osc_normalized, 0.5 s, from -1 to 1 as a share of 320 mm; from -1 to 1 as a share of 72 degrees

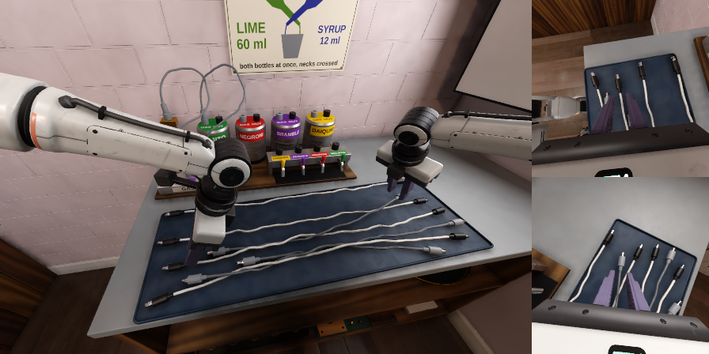R 528 -447 60, 17 -38 -91, -91 -41 0, 27. L 393 130 60, -3 42 -91, 100 7 0, 27. Base. Camera 154 -9 470, 76 -8 -65, -11 -99 0

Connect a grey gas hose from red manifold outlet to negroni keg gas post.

[-0.001, -0.004, -0.015, -0.004, 0.001, 0.003, 0.58, -0.001, 0.000, -0.016, 0.001, -0.001, -0.002, 0.58, 0.000, 0.000, 0.000]
